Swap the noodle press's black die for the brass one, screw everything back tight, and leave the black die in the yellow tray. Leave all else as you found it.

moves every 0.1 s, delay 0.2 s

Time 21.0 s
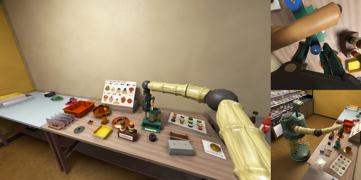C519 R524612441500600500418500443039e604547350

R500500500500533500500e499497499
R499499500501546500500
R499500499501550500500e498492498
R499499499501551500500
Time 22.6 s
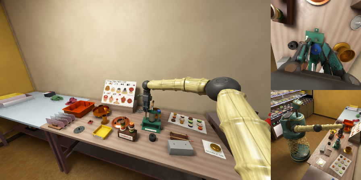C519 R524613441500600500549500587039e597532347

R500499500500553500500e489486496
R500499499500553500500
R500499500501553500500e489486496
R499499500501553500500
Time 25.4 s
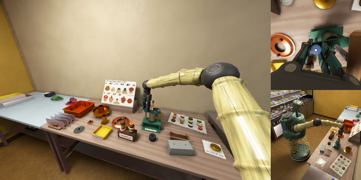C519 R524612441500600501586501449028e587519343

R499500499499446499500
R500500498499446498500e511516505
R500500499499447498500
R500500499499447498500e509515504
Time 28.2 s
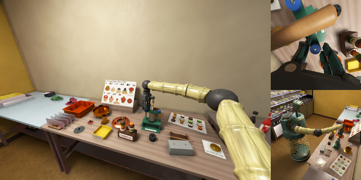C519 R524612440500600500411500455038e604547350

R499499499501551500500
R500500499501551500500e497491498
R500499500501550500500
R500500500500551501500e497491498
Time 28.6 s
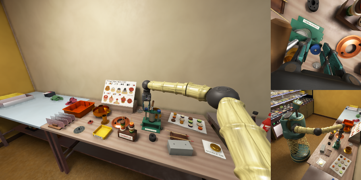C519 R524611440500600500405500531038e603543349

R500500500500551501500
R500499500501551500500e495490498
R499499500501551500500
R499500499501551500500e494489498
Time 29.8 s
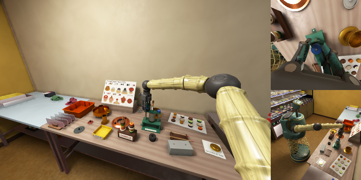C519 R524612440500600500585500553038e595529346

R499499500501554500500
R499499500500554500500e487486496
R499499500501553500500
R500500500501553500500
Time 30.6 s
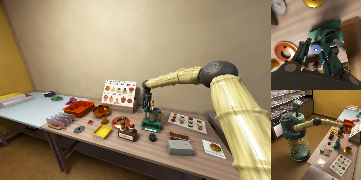C519 R524612441500600500546500411038e583515342

R499500500501556500500e476485494
R500499499501555500500
R500499500501549501481
R500499500500528500500e487494497
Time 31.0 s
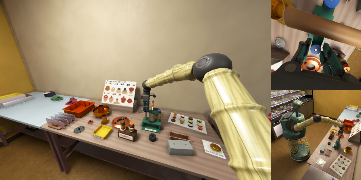C519 R524612440500600500453500412038e570507339

hold
R500500499500501500500
R500500499500493500500
R500500499500471500500
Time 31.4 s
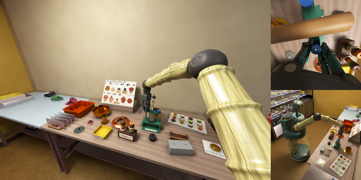C519 R524612441500600500432500427026e566505338

R500500499500451500504e525512505
R500500499499444499500
R500500499499442499500e527517507
R499500499499442499500
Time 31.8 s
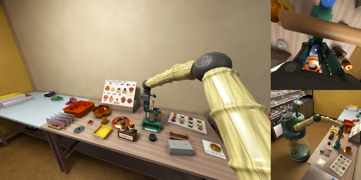C519 R524612441500600500476500403026e572507339

R500500499499443500500e524518507
R500500499499444500500
R500500499499444500500e519518506
R500500499499446499500
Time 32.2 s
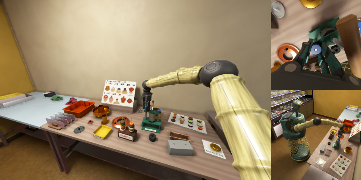C519 R524612441500600501558501419026e582514342

R500500499499446499500e515517506
R500500499499446499500e515519507
R500500499499446498500
R500500499499446498500e510517506
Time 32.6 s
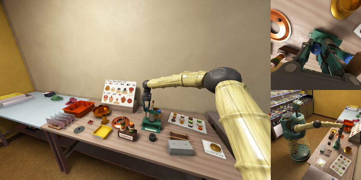C519 R524612441499600501599501488026e590521344

R500500499499447498500
R500500499499447499500
R500500499499448499500e507514504
R500500499499449499500
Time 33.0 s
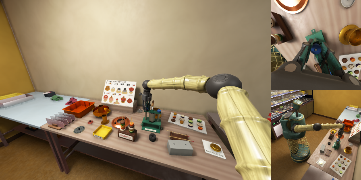C519 R524611440499600500576500565026e596529346

R500500499500449499500e507514504
R500500499500449499500
R500500499499449499500e505513504
R500500499499449499500
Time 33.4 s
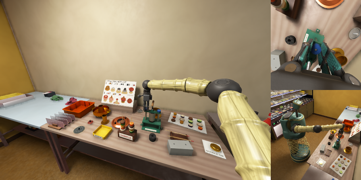C519 R524611441499600500507500600026e599534347

R500500499500449499500e505511503
R500500499499449499500
R500500499499449499500e503511503
R500500499499449499500
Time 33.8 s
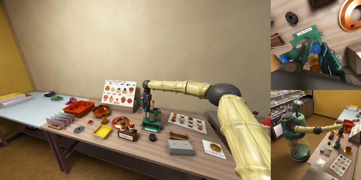C519 R524611441499600500427499569026e602541349

R500500499499449499500e502510503
R500500499499450499500
R500500499499449498500e501510503
R500500499499449498500
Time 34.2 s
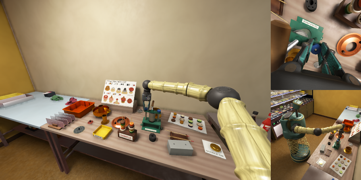C519 R524611441499600500400499507026e604544349

R500500499499459499512
R500500499500479499500e501504501
hold
hold
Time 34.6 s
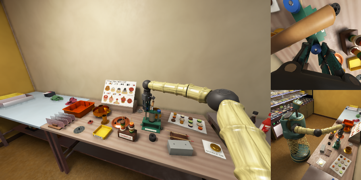C519 R524611440499600500417499445033e605547350

hold
hold
hold
R499499500500522500500
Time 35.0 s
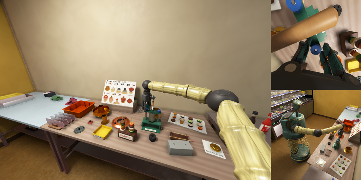C519 R524611440500600500418500443038e605548350

R499499500500544500500e497494499
R499499499501550500500
R500500499501550500500
R500499500500551500500e496491498
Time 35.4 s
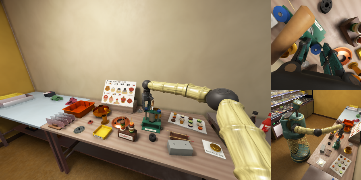C519 R524611440500600500402500482038e604547350

R499499500500551500500
R499500500501551500500e497491498
R500500500501552500500
R500500500501552501500e496490498
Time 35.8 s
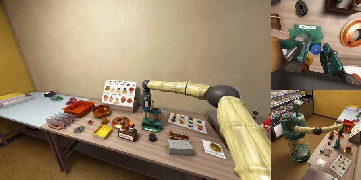C519 R524611440500600500418501557038e602542349

R500499500501551500500
R500500499500551500500e495489497
R499499499501551500500
R500500500501551500500e494489497
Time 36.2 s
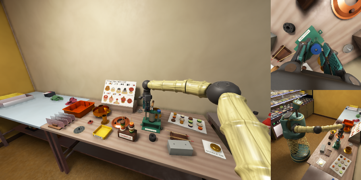C519 R524612440500600500483500599038e600537348

R500499500500550500500
R500499500500551501500e493488497
R499499500501552500500
R499499500501552500500e491487497
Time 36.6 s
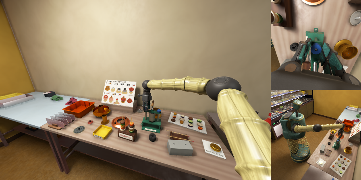C519 R524611440500600500558500582038e597532347

R499499500501553500500
R500500500500554501500e489486496
R500499499500554501500e489486496
R500500499501554500500
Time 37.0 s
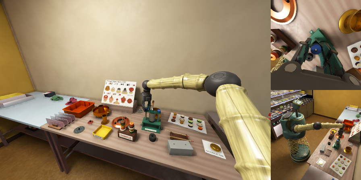C519 R524612441500600500599500515038e593526345

R499499500501553500500e485484495
R499499500500553500500
R500499500500553500500e483486496
R500500500501554500500
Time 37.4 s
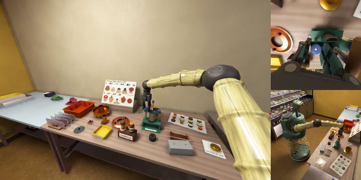C519 R524612441500600500577500437038e588519343

R499499499501555500500e481484494
R499499499500556500500
R500499500501557500500e477485494
R500500500501556500500
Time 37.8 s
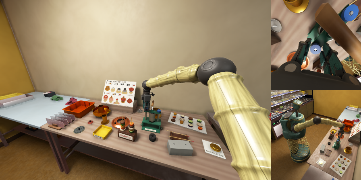C519 R524612440500600500504500400038e579512341

R500499500501549501481
R499499500500527500500
hold
hold
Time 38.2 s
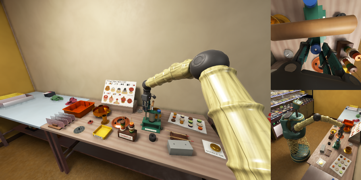C519 R524612441500600500434500425029e568506338

R500500499500492500500
R500500499500471500500e518508503
R500500499500452500500
R500500499500444500500e527514506
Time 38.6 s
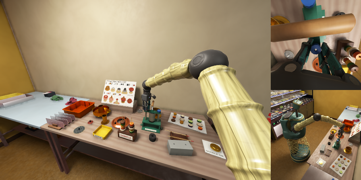C519 R524612441500600500440500420028e568506338

R500500499500443499500e527516507
R499500499499443499500
R499500499499443500500e521518507
R499500499499445500500
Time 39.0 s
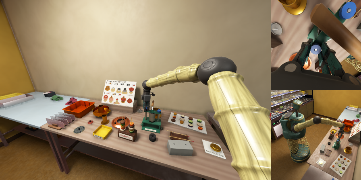C519 R524612440500600500519500402028e579512341

R500500499499446499500e518518506
R499500499499446499500
R500500499499446499500e515517506
R499500499499447499500
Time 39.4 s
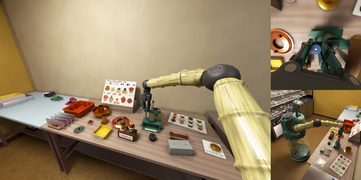C519 R524611441500600501586501449028e587518343

R500500499498447499500e510516506
R499500499499446498500
R499500499499446498500e509516505
R499500499499448498500
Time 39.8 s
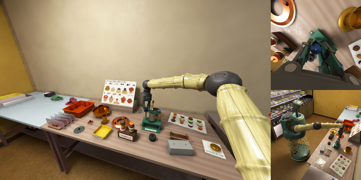C519 R524611441499600500596501529028e594526345

R500500499500449498500e506513504
R500500499500448498500
R500500499500448499500e506512504
R500500499500449499500
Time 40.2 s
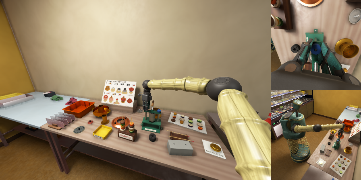C519 R524611441499600500545500589028e598532347

R500500499500449499500e505512503
R500500499500449499500
R500500499500449499500e505512503
R500500499500449499500
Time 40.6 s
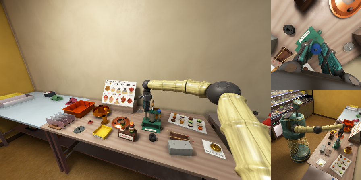C519 R524611441499600500469500595028e601537348

R499500499499449499500e503511503
R500500499499449499500
R500499499499448500500e504510502
R500498499499449500500
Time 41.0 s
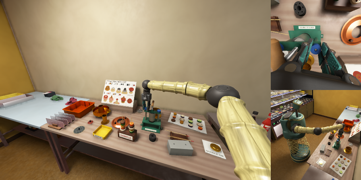C519 R524611440500600500411500545028e602542349

R500498499499449500500e503509502
R499497499500449500500
R499498500500459500500e502507502
R499498500500480500500
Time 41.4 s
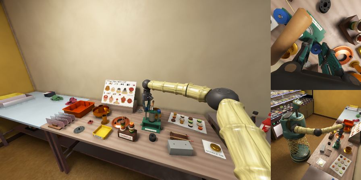C519 R524610440500600500405500468028e604546350

R499499500500495500500
hold
hold
R500494499
R500488499500501500500
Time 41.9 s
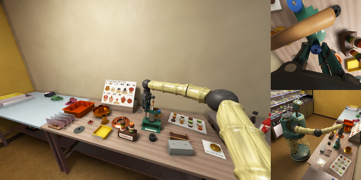C519 R524610440500600500418500443028e605548350

R498483499500505500500
R495483499500511500500
R489488498500521500500e491492501
R482494496500530500500e489494502
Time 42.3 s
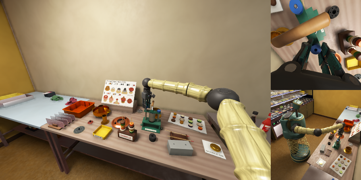C519 R524606440500600500416500446028e604546350

R479500495500536500500e487493503
R479505495501538500500e487493503
R479509495501540500500e487495503
R480510496500542500500e486494502
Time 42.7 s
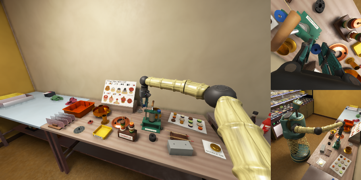C519 R516603439500600500400500493028e598541351

R481511496500544500500e486494502
R482512496501545501500e488494502
R484514496501545501500e489494501
R485514496501544500500e487495502
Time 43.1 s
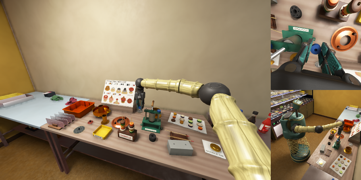C519 R508607437501600500412501548028e593539352

R486516497500544500500e487496502
R487518497500544500500e487496502
R489519497501543500500e489497502
R491520497501542500500e489497501
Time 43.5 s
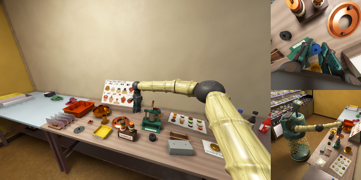C519 R502614435500600500463500593028e587537353

R492520498501539501500e489498502
R493520499501537501500e490499502
R494520499500533500500e490500502
R495522499500527500500e491502503
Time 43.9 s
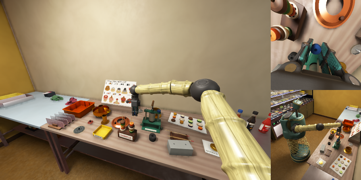C519 R497624434500600500533500594028e581536354

R496530499501516500500e493508505
R497538499e495516507
R498544499e495521509
R498545500e495522509
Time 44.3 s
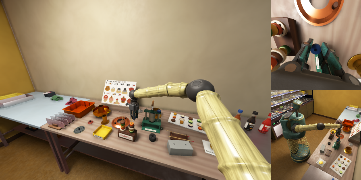C519 R495634434500600500562500579028e578537355

R499536500
R500524500
R500515500
R500511499
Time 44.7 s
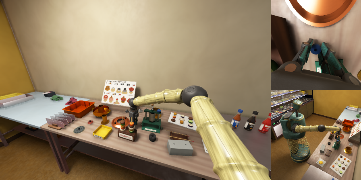C519 R494654434500600500562500579028e575547359

R500506499
hold
R500499500
hold
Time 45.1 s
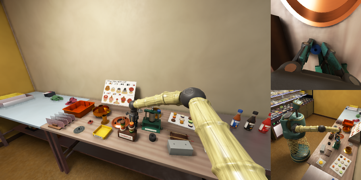C519 R494658433500600500562500579028e575548359

hold
hold
R500500500
R500502500
R499504500
R500500500
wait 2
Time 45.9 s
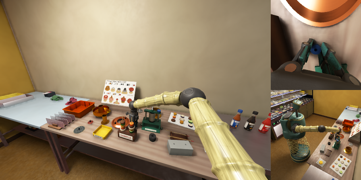C519 R494658434500600500562500579028e575549360

hold
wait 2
R499500499500500500510
hold
hold
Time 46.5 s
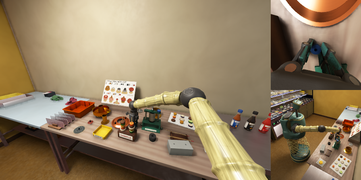C519 R495658434500600500562500579028e575549359

hold
hold
hold
R500488500
R500476500500502500500
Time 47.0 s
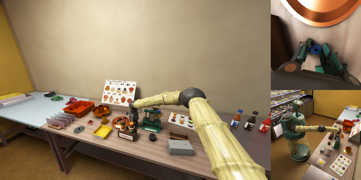C519 R494658434500600500562500579038e575548359

R499463499500507500500e503481493
R499455499500513500503e503476491
R500450500500520500500e501472489
R501448500500526500500
